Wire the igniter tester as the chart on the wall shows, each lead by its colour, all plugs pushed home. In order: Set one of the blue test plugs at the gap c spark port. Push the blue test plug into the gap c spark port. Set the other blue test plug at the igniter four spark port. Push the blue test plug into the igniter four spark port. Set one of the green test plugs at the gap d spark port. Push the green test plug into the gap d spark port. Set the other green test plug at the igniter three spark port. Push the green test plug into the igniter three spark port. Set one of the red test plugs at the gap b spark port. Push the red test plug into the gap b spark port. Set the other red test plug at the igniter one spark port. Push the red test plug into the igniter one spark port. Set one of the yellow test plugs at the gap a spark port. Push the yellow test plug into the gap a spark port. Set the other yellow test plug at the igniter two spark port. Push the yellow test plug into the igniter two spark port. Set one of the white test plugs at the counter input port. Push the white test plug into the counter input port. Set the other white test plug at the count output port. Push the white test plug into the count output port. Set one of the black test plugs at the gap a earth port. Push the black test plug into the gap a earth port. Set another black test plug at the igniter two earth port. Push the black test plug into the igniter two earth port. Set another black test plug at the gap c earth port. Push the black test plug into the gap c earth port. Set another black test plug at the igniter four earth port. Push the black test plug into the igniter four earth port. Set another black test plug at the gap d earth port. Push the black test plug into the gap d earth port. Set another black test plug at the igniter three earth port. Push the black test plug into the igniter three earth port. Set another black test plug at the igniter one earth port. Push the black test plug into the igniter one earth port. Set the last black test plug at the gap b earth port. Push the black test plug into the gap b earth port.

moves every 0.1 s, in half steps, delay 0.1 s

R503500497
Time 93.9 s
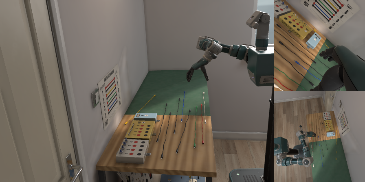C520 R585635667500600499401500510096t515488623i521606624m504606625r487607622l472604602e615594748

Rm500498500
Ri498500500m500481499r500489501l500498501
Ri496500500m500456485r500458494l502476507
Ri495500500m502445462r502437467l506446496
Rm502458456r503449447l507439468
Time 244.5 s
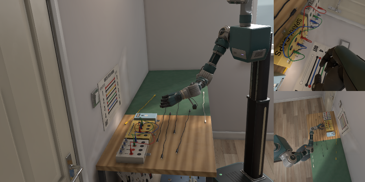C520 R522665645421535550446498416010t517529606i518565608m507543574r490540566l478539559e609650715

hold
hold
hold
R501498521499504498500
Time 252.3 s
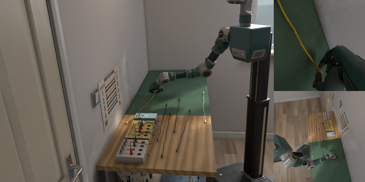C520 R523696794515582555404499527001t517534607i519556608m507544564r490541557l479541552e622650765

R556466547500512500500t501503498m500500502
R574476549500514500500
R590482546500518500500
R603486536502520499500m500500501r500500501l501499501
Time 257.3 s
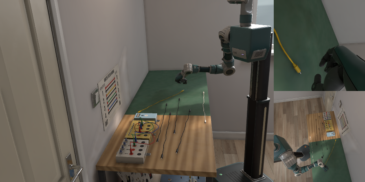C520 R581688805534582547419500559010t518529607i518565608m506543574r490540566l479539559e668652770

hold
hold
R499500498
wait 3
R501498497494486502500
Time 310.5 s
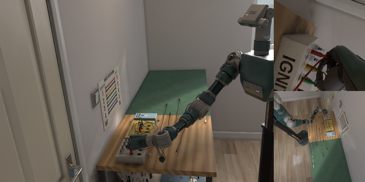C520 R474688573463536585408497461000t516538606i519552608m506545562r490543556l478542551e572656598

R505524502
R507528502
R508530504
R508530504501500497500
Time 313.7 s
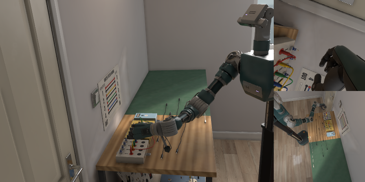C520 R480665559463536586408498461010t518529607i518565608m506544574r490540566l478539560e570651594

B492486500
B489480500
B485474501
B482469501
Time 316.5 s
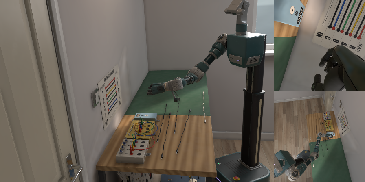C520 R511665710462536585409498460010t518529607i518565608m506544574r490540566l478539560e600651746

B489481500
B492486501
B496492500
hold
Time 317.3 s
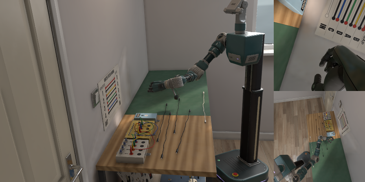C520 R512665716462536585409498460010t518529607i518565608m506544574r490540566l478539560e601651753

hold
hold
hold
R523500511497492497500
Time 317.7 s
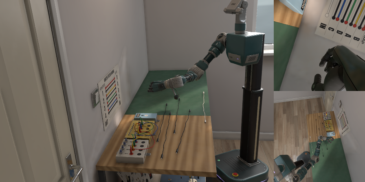C520 R512665717462536585409498460010t518529607i518565608m506544574r490540566l478539560e601651753

R543500524491482493500
R561502537487472488500
R564500540484468487500
R563500538484466487500
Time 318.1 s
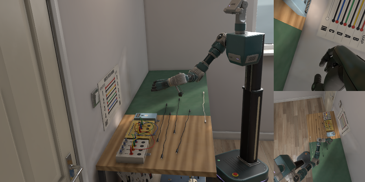C520 R523666723450546573417500444010t518529607i518565608m506544574r490540566l478539560e607662770

R559502533484468487500
R557502532486468486500
R554502531486466486500
R552502530487466483500e522504588
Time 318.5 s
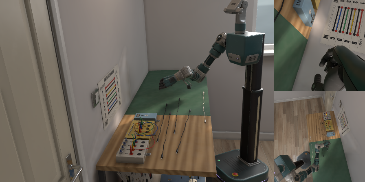C520 R533667728441557557431500428010t518529607i518565608m506544574r490540566l478539560e614668788

R551504528489466481500
R548504527490468480500
R547504527490468480500
R547504527490466480500
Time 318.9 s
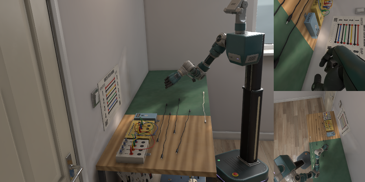C520 R543668734437569537451502413010t518529607i518565608m506544574r490540566l478539560e618666805

R546502526489466483500
R545502524491466482500
R545504524494466479500
R543506524498466477500
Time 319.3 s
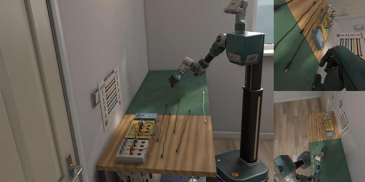C520 R552669738440579517474501403010t518529607i518565608m506544574r490540566l478539560e622660821

R543506524498466477500
R543506524498466477500
R543506524498466477500
R543506523501468478500
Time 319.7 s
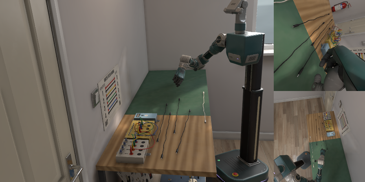C520 R561671743451587502499502400010t518529607i518565608m506544574r490540566l478539560e623651833

R543506523502468478500
R543506523504466477500
R543508523507466478500
R544508522507466478500e497486510
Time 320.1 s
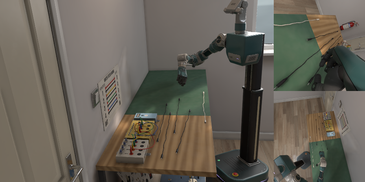C520 R571673748468595494526502403010t518529607i518565608m506544574r490540566l478539560e622644839

R544508522507466478500
R544508522508466480500
R544510522508466482500
R545510524510466481500
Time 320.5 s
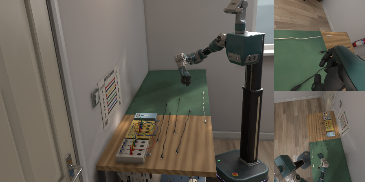C520 R580675752482598492546502411010t518529607i518565608m506544574r490540566l478539560e621642839

R545510524515466482500
R545512524515466484500
R547514523515466484500
R548514525515466484500
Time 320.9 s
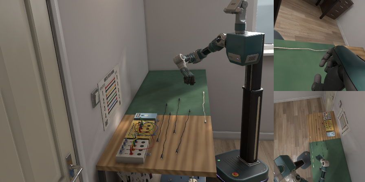C520 R590678759497600500569502428010t518529607i518565608m506544574r490540566l478539560e619642838

R550514526515466484500
R550516526517466487500
R552518525519466489500e490496495
R555520527520466490500e487488499
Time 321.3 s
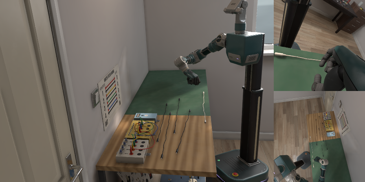C520 R601681765505599512585502447010t518529607i518565608m506544574r490540566l478539560e617642836

R555522528520466490500e486482503
R559528531520468490500e486480503
R559530531521468492500e486482503
R554530529517472494500e494492502
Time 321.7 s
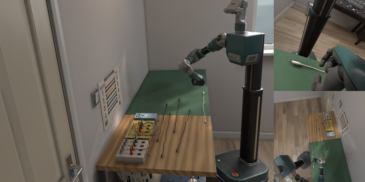C520 R611686771507596526594502466010t518529607i518565608m506544574r490540566l478539560e614639837

R544526522512478493500e496496500
R528516511507488495500
R510504503
hold
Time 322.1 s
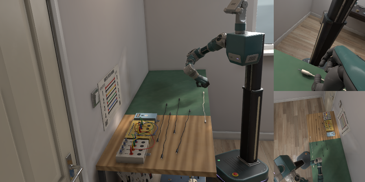C520 R618690775507594534598501479010t518529607i518565608m506544574r490540566l478539560e613639836

hold
hold
R507516508
R513534517
R515544522500502500500
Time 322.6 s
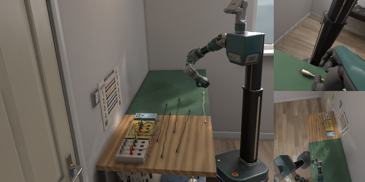C520 R619694777507594534598500479010t518529607i518565608m506544574r490540566l478539560e615638837

R514546520
R512542515
R509538512
R507532508
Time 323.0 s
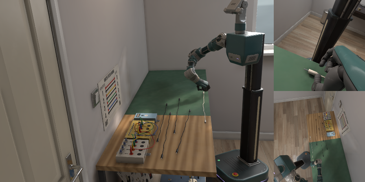C520 R621703781507594534597500478010t518529607i518565608m506544574r490540566l478539560e618639839

R506528504
R504522500
R503516501
hold
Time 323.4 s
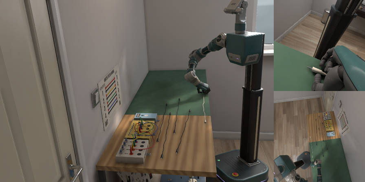C520 R621707782507594534597500478010t518529607i518565608m506544574r490540566l478539560e619640839

R504502499
hold
hold
R502500499500502500500
hold
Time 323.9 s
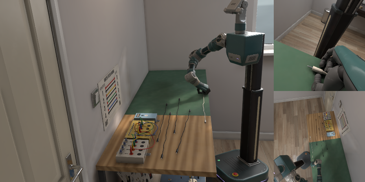C520 R621708782507594534597501477009t518530606i518565608m506544574r490540566l478539560e619640839

R502500499500500500500t499504500i500495500
Rt500504500
hold
Rt500503500i501495500
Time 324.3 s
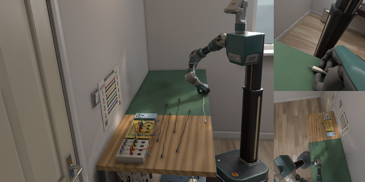C520 R621708782507594534597501477004t518533606i518560608m506544574r490540566l478539560e619640839

R504500499i501495500
Rt500502500i501495500
Rt500498500i500499500
Rt500501499i500498499r500500499l501500499
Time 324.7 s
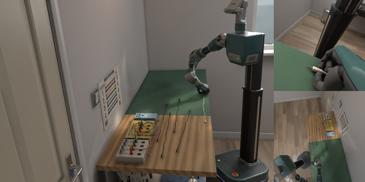C520 R621708782507594534597501477002t518533606i519557608m506544574r490540566l478539560e619640839

R502502499t500504498i500497498m500500497r500500497l501500498
Rt501506497i501495497l501500497
Rm500500497r500500497
Rt500506498i501494498m500500497r500500497l501500498
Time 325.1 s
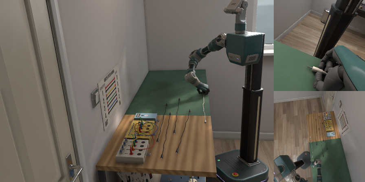C520 R621708782507594534597501477000t518535605i519556607m506544571r490540563l479540557e619640839

Rm500500497r500500497l500500498
Rt500503499i500496499m500500497r500500497l500500498
R502500499t501504498m500500497r500500497l500500498
Rt501505498i501495498m500500497l500501498
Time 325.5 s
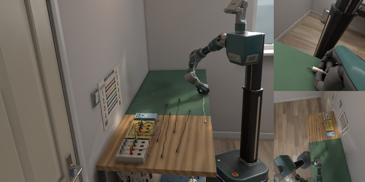C520 R621708782507594534597500477000t518535606i519556608m506544567r490540559l479540554e619640839

Rm500500497r500501497l500501498
R502496499t500507497i501494496m500500497l500501498
R502488499i501493496m500501498
R502478499i501494497m500501498r500501499l500501499
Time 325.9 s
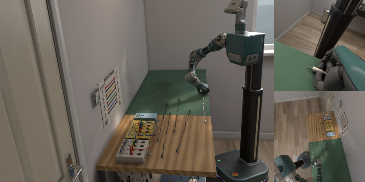C520 R621707782507594534597501477000t517535606i519555607m507544564r490541557l478541552e619640839

R504466499t501504499i501496499l500501499
R504456499t501503499i501497499m500501500r499502500
R502446499m500500501l500500501
R502436499m500500502r500500501
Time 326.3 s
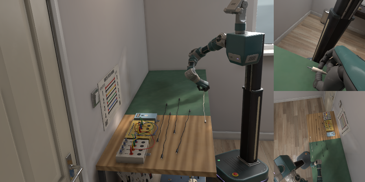C520 R622698782507594534597501477001t518535606i519556608m506545563r490543557l478542551e618637841

R502428499i500496498
R504426499t500504498
R503430497
R504448499t501505498i501495498
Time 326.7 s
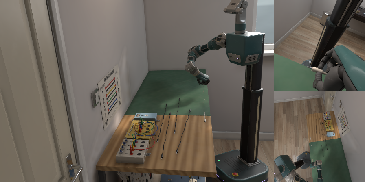C520 R622683782507594533597501477000t517535606i519556608m507545565r490542558l478542552e616631843

R502476499t501506498i501494497m500500499r500501499l501500499
Rt501505498i501495497
R502500499t501504498i501497498
Rl500500501
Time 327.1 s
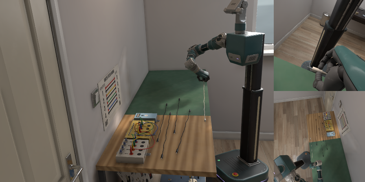C520 R622680782507594534597501477000t518535606i519555608m507545564r490543557l479542551e616630843

Rm500500501r500500501 B502503500
B507512500
B514524499
B522537499
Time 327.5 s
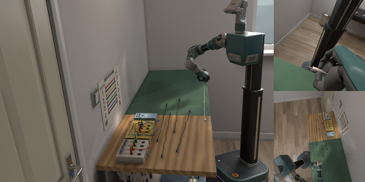C520 R621680776507594533597501477000t518535606i519556608m507545565r490543558l478542552e615630838

B528546499
B531552499
B532554498
B531552498
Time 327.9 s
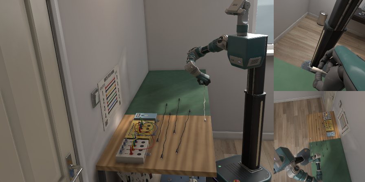C520 R616680753507594534597501477000t518535606i519556608m507545565r490543558l478542552e611630815

B528547498
B523538499
B516528499
B509515500
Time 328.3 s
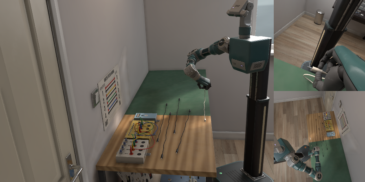C520 R612680733508594534597501476000t518535606i519556608m507545565r490543558l478542552e608630797

hold
hold
hold
hold
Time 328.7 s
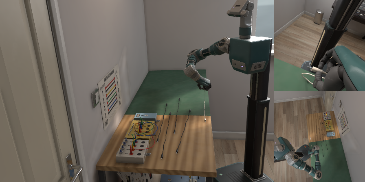C520 R612680734507594533597501476000t518535606i519556608m507545565r490543558l478542552e607630796

hold
hold
hold
hold
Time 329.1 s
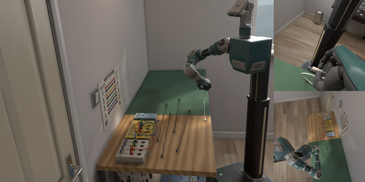C520 R612680733508594534597501477000t518535606i519556608m507545565r490543558l478542552e607630795

hold
R482496487494508502500
R460494474489516504500
R441492462484522508500
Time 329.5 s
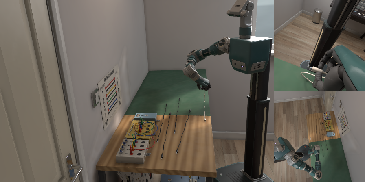C520 R607680730508596528595501469000t518535606i519556608m507545565r490543558l478542552e606630795

R435492458482528509500
R435490458478530510500
R439492461478532510500i500496498
R442492464479532512500
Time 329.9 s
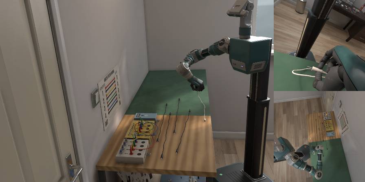C520 R593678721506599512586501449000t518535606i519556608m507545565r490543558l478542552e605629794

R444492465480532514500
R445492467480532516500
R448494468481532518500
R450494469483530517500t500505498i501495497r499500499
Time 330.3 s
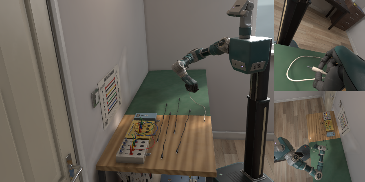C520 R582677715497600500574502433000t518535606i519556608m507545565r490543558l478542552e607628796

R452494469483530517500t500504499i501496498
R452494469483532517500
R453494471484532519500t501504498
R453494473487532522500t501505498i501495498m500500499l501500499
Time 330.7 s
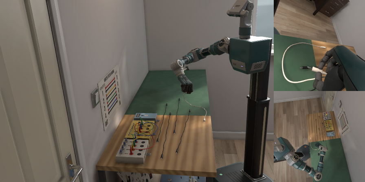C520 R569676708482598489554501416000t518535607i519555608m507545565r489543557l478541552e608628797

R455494472489532523500t501506497i501494497l500500499
R455494472489532523500t501507497r500500499
R455494472489532523500t501507496i501493496m500500499
R455494472489532523500t501508496
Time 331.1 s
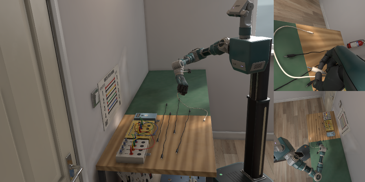C520 R560675703466593489536502407000t518535606i519555608m507545564r490543557l478541551e609629797

R457494471491530522500
R457496471494530524500r500501499
R455496472496532525500
R455496472496532525500
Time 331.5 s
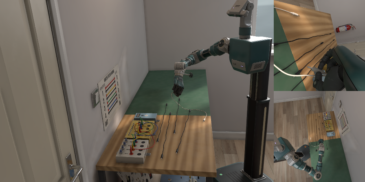C520 R549674698449586494514502401000t518535606i519555608m507545563r490543556l478541551e608634794

R455494472496532525500
R455496472499532526500
R453496473501532525500
R453496473503532525500
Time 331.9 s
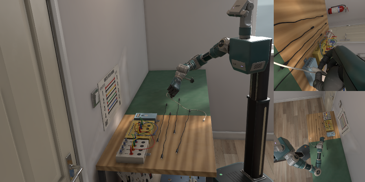C520 R537672692434574508488500401000t518535606i519555608m507545563r490543556l478541551e607645785

R451496471507532523500
R451498471507532525500
R449500472507532525500
R447500473509532524500
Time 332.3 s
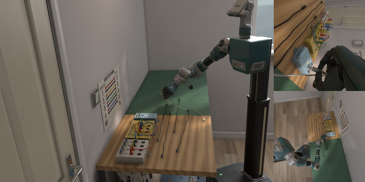C520 R526672687426562527466501406000t518535606i519555608m507545563r490543556l478541551e606657770

R445498472509532524500
R442500470511532524500
R439502469513532523500
R436506471512532521500e475508405
